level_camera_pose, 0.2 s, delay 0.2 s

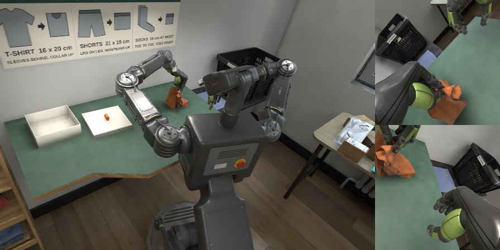R 237 696 1090, 1 100 0, 3 0 100, 35, tips 15 22 125, 21 72 126, 4 72 125, -12 73 121, -27 74 110. L 61 689 1187, 0 100 0, -90 0 -43, 0, tips 16 -40 124, 22 -54 127, 1 -50 126, -12 -47 122, -27 -49 109. Base. Camera 820, 10 61 78, 99 -16 0
R559674522501600500503500600035t500500500i500500500m500500500r500500500l500500500 L515672547500600500410500457000t500500500i500500500m500500500r500500500l500500500 B500500500

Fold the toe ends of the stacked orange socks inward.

R559674522501600500503500600036t500501500m500500501 L505684538500600500410499457000t505463479i496526487m504512493
